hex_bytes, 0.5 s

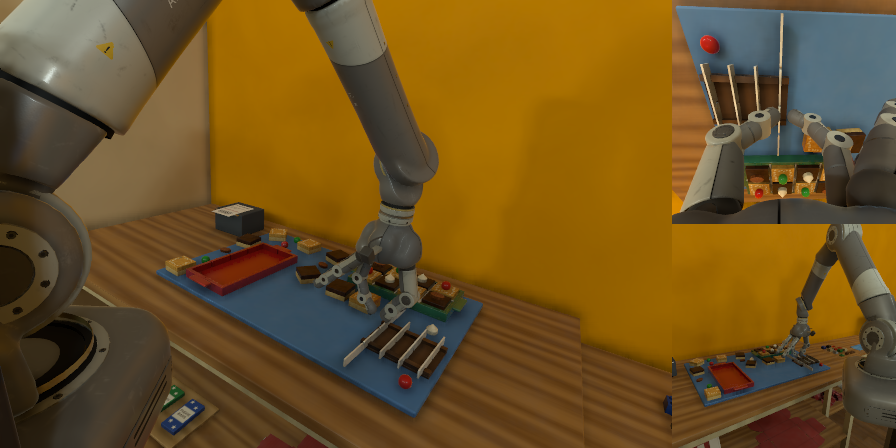R 113 359 601, -3 100 2, -81 -4 59, 9, tips 0 -17 176, 30 125 157, 0 15 178, -30 125 157. Base. Camera 437, 3 32 95, 100 -9 0

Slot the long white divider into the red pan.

7D77BA8C77F980B7E6EFB800800800800800800800800800800800800800800800
